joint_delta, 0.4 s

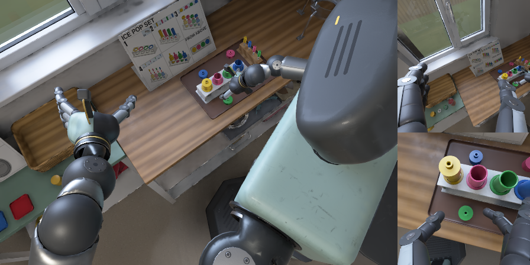R joints -26 37 -1 117 -33 -54 153, 410 -335 891, 47 -3 -88, -6 -100 0, 71, tips 0 -45 145, 23 102 130, 0 44 146, -23 98 133. L joints 78 66 -42 144 -67 -12 -160, 497 122 1407, 70 -56 -45, -70 -65 -28, 126, tips 0 76 145, 23 -74 147, 0 -74 147, -23 -74 147. Torso joints 916. Base. Camera 130 212 1902, 25 -28 -93, -83 -56 -6

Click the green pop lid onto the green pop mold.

R494484432449667511412501t500500500i500501498m500500500r500504496 L499500500500501500499500 B500500500
